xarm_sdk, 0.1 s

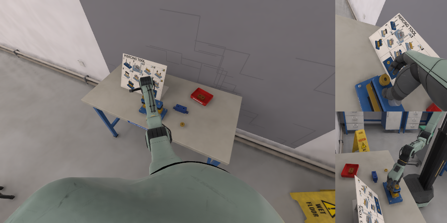R 625 519 959, 0 0 -100, 77 63 1, 59, tips 20 17 149, 31 95 149, 8 95 149, -13 49 80. Base. Camera 94 36 1713, 51 29 -81, 49 -87 0
arm.set_servo_cartesian([625.2, 519.4, 958.8, 179.7, -0.1, 129.3])
arm.set_gripper_position(438)
arm.move_thumb(19.8, 16.7, 148.7)
arm.move_index(30.7, 95.0, 149.5)
arm.move_middle(7.8, 95.5, 149.5)
arm.move_ring(-13.3, 48.6, 79.7)
base.move(0.0, 0.0, 0.0)

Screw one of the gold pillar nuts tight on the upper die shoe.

arm.set_servo_cartesian([617.8, 521.5, 958.9, 180.0, -0.1, 134.6])
arm.set_gripper_position(437)
arm.move_thumb(19.6, 16.6, 148.7)
arm.move_index(30.7, 94.7, 149.5)
arm.move_middle(7.7, 94.8, 149.4)
arm.move_ring(-13.3, 48.6, 79.8)
base.move(0.1, 0.0, 0.0)
